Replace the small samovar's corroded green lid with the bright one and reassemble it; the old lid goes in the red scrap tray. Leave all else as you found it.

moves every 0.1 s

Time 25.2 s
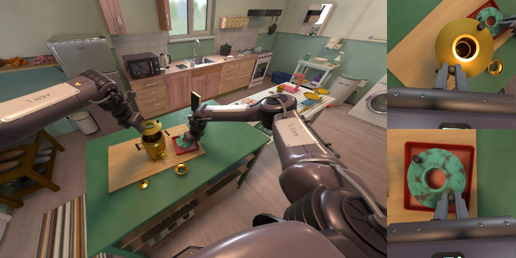C542 R497654389483594531588500548012e565556329 L435607366512593533593500464012e412534268

hold
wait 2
R499497498
R498497498 L499498497
hold
hold
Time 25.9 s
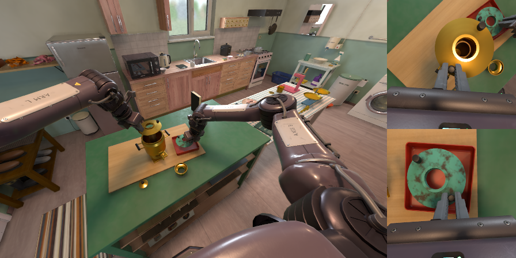C542 R496654389483594531588500548012e564556329 L435607366512593533593500464012e412534268

hold
L499502498
L498507498
L499512498
L499516498
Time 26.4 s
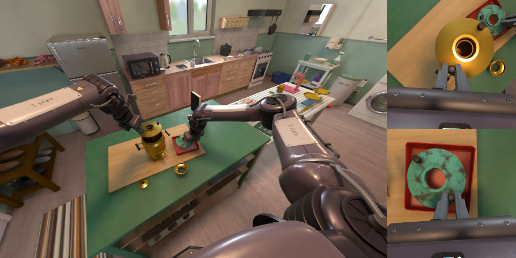C542 R496654389483594531588500548012e564556329 L435611366512593533593500464012e411536268

R500503498 L500518497
R500508498 L500519497
R500512498 L500516498
R499514499 L500514498
R500512498501500500500 L500509498
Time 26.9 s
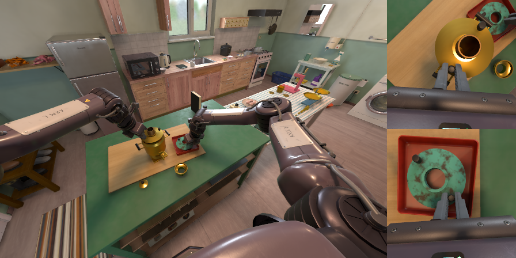C542 R496660389483594531588500548012e563559329 L435620366512593533593500464012e411541269

R499507498501500500510 L500506497500500500510
R500502498500500500508 L500502497500500500508
hold
hold
hold
